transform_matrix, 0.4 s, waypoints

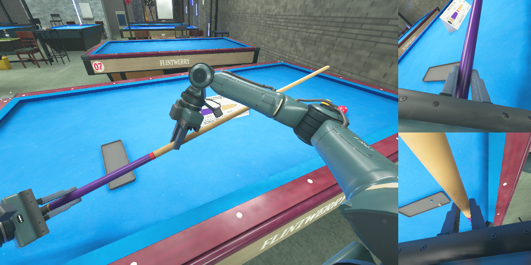R 497 -129 233, -5 45 -89, -100 1 6, 19. L 496 171 145, 53 -77 -35, -72 -19 -67, 23. Base. Head -24 36. Camera 110 -35 556, 74 -33 -59, -41 -91 0
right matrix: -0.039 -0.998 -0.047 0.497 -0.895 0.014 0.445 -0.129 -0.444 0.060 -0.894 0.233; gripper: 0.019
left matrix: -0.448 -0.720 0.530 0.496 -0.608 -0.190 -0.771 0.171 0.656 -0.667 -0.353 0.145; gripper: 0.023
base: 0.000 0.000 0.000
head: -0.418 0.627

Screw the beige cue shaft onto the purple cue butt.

right matrix: -0.235 -0.933 -0.271 0.498 -0.883 0.088 0.461 -0.129 -0.406 0.348 -0.845 0.232; gripper: 0.000
left matrix: -0.560 -0.513 0.651 0.496 -0.644 -0.225 -0.731 0.171 0.522 -0.828 -0.204 0.145; gripper: 0.000
head: -0.416 0.627
